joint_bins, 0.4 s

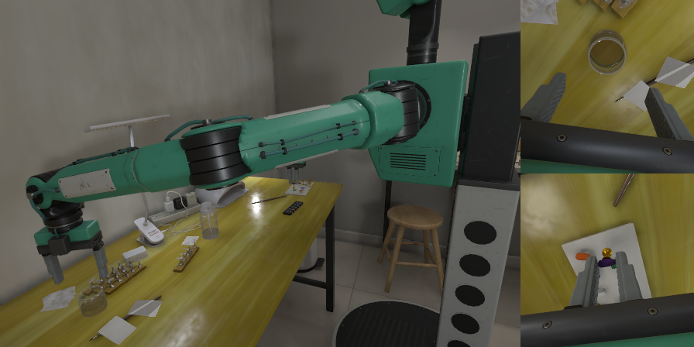R joints 63 38 -76 103 69 -92 -33, 559 -161 812, 0 0 -100, 100 9 0, 19. L joints 83 63 -94 46 95 -81 -67, 607 733 862, -1 0 -100, -76 -65 1, 88. Torso joints 601. Base. Camera -62 921 1234, 57 -77 -29, -81 -58 -7

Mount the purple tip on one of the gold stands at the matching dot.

132 113 125 146 129 117 163 0 128 128 128 128 128 128 128 204 128 128 128 128
